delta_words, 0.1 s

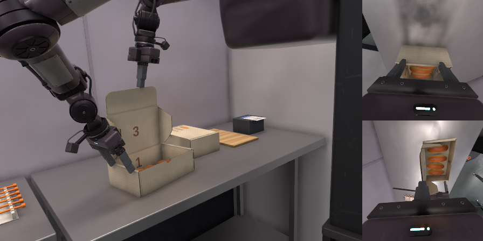R -142 53 934, -19 98 -6, 73 11 -67, 0. L -200 277 766, 29 90 32, -73 0 68, 88. Base. Camera 367, -1 20 98, 100 7 0

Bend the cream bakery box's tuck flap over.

R right 25 down 14 near 22 tipnear 2 tipright 3 open 1 L right 2 down 8 near 1 tipnear 1 open 1 B500500500
